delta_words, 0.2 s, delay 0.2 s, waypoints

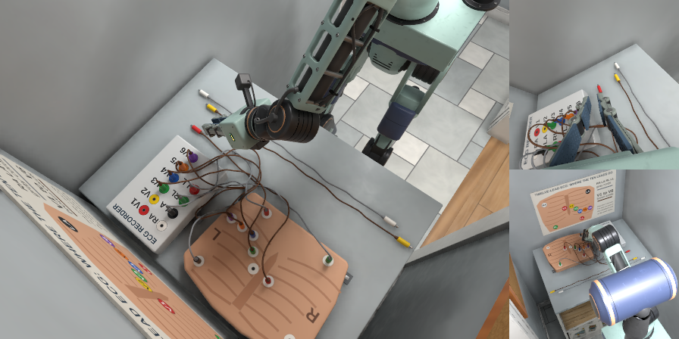R -130 701 407, -59 70 40, 69 19 69, 17. Base. Camera 828, -5 92 39, 100 5 0

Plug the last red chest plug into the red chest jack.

R left 10 down 56 away 10 tipaway 12 ccw 10 tipleft 1 B499500500
